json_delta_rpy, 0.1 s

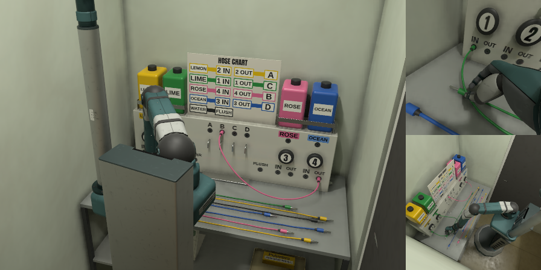R 490 456 39, -9 48 -87, 98 18 0, 4, tips 15 33 124, 16 60 126, 6 43 74. Base. Camera -812 -524 1072, 80 40 -45, 45 -89 1

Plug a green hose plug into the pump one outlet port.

{"arm": {"position": {"x": 3.3, "y": -13.1, "z": -1.6}, "rotation": {"roll": -1.0, "pitch": 0.3, "yaw": 0.0}, "grip": 0.05}}
